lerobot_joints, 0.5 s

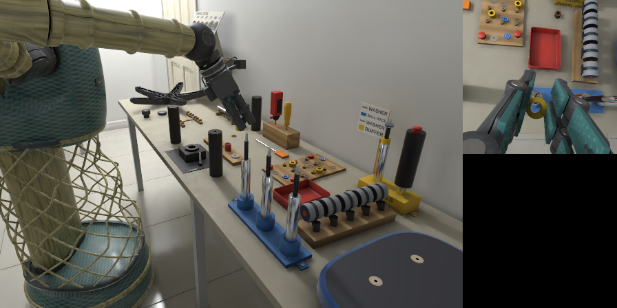R joints 128 65 51 118 85 54 36, 735 -320 291, 47 16 -87, 32 -95 -1, 23. Torso joints 600. Base. Camera 755 -1142 561, -6 91 -42, 100 6 0
{"j1.pos": 127.6, "j2.pos": 64.8, "j3.pos": 51.3, "j4.pos": 118.4, "j5.pos": 84.7, "j6.pos": 53.9, "j7.pos": 35.7, "grip.pos": 20, "t1.pos": 599.8, "forward.pos": 0.0, "left.pos": 0.0, "turn_left.pos": 0.0}

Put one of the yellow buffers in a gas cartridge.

{"j1.pos": 125.1, "j2.pos": 63.2, "j3.pos": 50.4, "j4.pos": 116.3, "j5.pos": 83.2, "j6.pos": 51.0, "j7.pos": 36.0, "grip.pos": 16, "t1.pos": 599.8, "forward.pos": 0.0, "left.pos": 0.0, "turn_left.pos": 0.0}
